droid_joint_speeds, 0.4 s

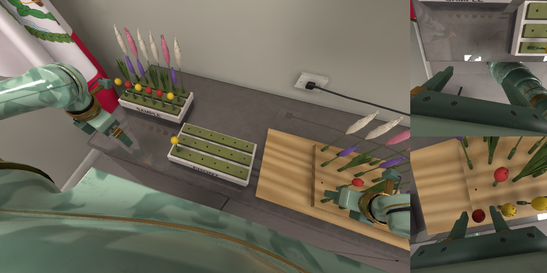R joints 77 79 -119 131 47 -63 94, 329 -343 109, 35 -1 -94, -3 -100 1, 49. L joints -35 76 24 139 99 -101 59, 276 373 203, 6 -1 -100, -24 -97 0, 110. Torso joints 386. Base. Camera 113 21 641, 48 16 -86, 31 -95 0

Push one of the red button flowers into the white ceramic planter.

[-0.01, 0.00, 0.00, 0.00, -0.01, 0.00, 0.01, 0.80, 0.00, 0.00, 0.00, 0.00, 0.00, 0.00, 0.00, 0.00, 0.000, 0.000, 0.000, 0.000]
